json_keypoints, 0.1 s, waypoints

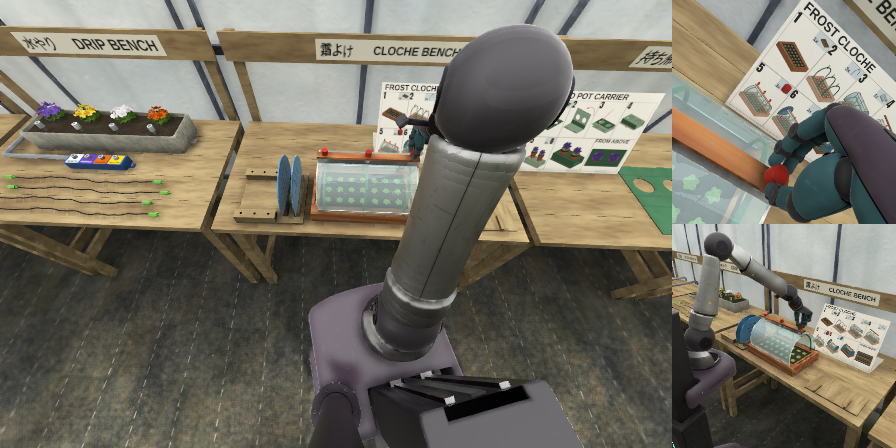R 525 -223 246, 0 0 -100, 97 -26 0, 13, tips 14 31 125, 23 58 125, 7 59 125, -10 42 58, -22 40 53. Base. Camera 8 139 787, 50 -11 -86, -21 -98 0
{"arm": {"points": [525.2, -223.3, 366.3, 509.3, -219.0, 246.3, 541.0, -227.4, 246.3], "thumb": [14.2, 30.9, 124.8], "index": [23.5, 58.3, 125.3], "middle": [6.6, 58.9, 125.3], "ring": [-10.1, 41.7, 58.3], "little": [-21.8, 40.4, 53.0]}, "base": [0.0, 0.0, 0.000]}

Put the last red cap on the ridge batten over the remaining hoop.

{"arm": {"points": [524.9, -223.7, 365.1, 515.7, -220.6, 245.1, 535.0, -225.8, 245.1], "thumb": [15.2, 37.3, 123.4], "index": [22.7, 54.4, 124.5], "middle": [6.5, 56.9, 124.6], "ring": [-10.2, 41.6, 58.2], "little": [-21.3, 40.9, 52.6]}, "base": [-0.3, 0.3, 0.000]}
